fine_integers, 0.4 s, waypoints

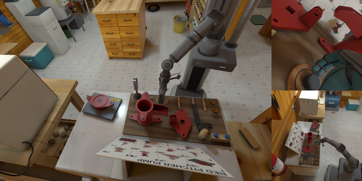R 558 -229 30, 0 0 -100, 100 -4 0, 44, tips 13 12 105, 20 68 105, 5 67 105. Base. Camera 1047 -156 722, -56 -29 -78, -36 93 -9
55753,-22949,3005,22642,21773,56,4353,1283,1151,10466,1983,6797,10513,522,6731,10509,0,0,0

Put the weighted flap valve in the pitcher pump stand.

55757,-22932,3017,22547,21883,-79,3070,1289,1850,10470,1982,6063,10516,519,5990,10509,0,0,0
